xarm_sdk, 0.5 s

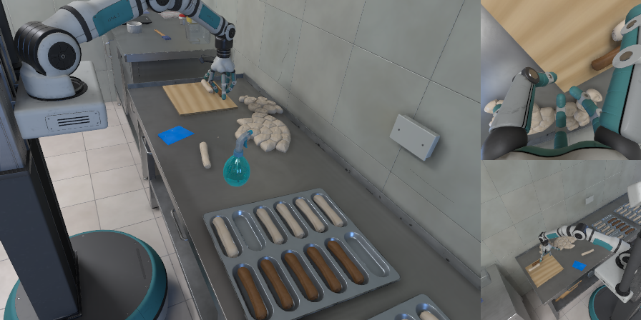R 682 344 848, 1 -1 -100, 100 0 1, 32, tips 0 -24 147, 113 -36 129, 14 19 147, -14 19 147, -111 -36 131. Base. Camera 128 -950 1467, 38 72 -58, 91 -41 8
arm.set_servo_cartesian([682.1, 344.4, 847.6, 179.7, 0.3, 89.9])
arm.set_gripper_position(172)
arm.move_thumb(0.0, -24.1, 146.7)
arm.move_index(113.0, -36.2, 129.0)
arm.move_middle(14.3, 19.3, 146.6)
arm.move_ring(-13.8, 19.4, 146.9)
arm.move_little(-110.6, -36.1, 131.2)
base.move(0.0, 0.0, 0.0)

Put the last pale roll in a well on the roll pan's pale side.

arm.set_servo_cartesian([682.0, 345.9, 847.1, 179.7, 0.4, 89.9])
arm.set_gripper_position(173)
arm.move_thumb(0.0, -24.2, 146.7)
arm.move_index(113.1, -36.2, 128.9)
arm.move_middle(14.2, 19.2, 146.7)
arm.move_ring(-13.7, 19.3, 146.9)
arm.move_little(-113.8, -37.0, 127.9)
base.move(0.0, 82.7, 0.0)
